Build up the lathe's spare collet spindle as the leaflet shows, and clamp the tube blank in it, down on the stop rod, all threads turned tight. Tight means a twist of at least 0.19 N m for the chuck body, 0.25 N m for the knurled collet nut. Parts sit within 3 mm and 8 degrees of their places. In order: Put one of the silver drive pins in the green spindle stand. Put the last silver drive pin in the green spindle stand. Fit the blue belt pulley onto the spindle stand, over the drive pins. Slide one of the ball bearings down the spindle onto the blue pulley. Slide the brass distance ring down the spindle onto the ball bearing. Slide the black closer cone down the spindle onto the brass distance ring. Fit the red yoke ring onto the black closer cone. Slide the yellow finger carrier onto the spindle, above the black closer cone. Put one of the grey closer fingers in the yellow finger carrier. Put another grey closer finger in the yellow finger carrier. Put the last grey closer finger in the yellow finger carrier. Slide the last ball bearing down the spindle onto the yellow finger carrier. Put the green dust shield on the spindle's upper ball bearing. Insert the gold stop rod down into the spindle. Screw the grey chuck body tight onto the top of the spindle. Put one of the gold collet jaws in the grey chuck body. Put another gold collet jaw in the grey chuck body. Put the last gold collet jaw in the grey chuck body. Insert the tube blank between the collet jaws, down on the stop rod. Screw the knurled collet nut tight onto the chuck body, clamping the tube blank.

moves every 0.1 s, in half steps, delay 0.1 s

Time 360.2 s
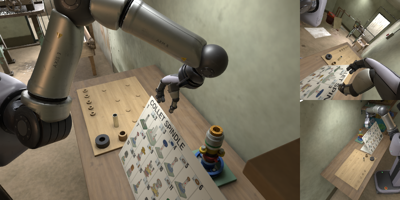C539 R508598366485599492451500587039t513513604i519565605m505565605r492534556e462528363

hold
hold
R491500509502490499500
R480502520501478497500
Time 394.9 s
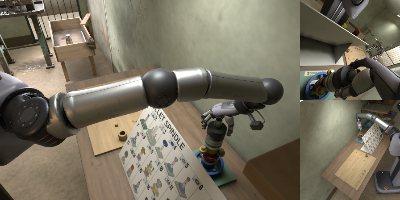C539 R551628370500600500412500547064t513501605i520578606m505578605r492534555e502571348

hold
hold
Ri500499500m500498500
R496498500500504500500t500503500i500497500m500495500
R496498500500512500500
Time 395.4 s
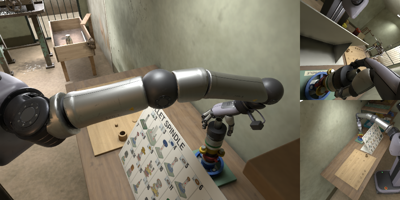C539 R551628370500600500412500547064t513501605i520578606m505578605r492534555e502572348

R497498499500528500500i500497500m500495500
R498496501500562500500t499503500i500497500m500495500e485446467
R498498501500598500500i500497500m500495500
R496498500500624500500t500503500i500497500m501500500
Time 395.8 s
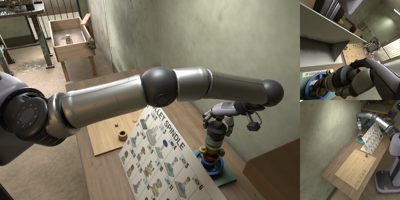C539 R551628370500600500419500558057t513504605i520575606m505572605r492534555e501568346

R495498498500634500500t500498500i500497500m500501500e448394447
R495496498500638500500i500497500
R497496499500640500500i500501500
R497496499500642500500t501505500i500499500m500497500e434414499
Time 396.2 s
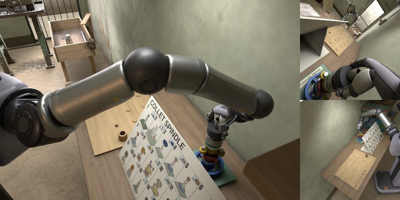C539 R551628370500600500476500597057t512503605i520572606m505573605r492534555e494551338

R498498496500640500500t501511500i500497500m500494499r500500498
R498500496499640498500t501516500i499494500m500492499
R497500497499640498500r500500497e441448559
R497500499497640499500t501514499i499494499m500492498
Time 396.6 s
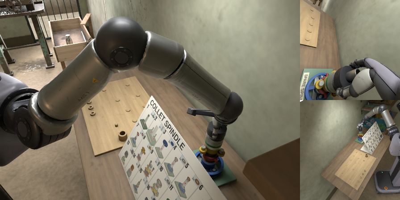C539 R551628370500600501552500585053t512505605i520571606m505571605r492534554e483538339

R497500497498638501500r500500498
R497500497497630499500r500500498
R497498499499620498500r500500498
R496498502499612498500
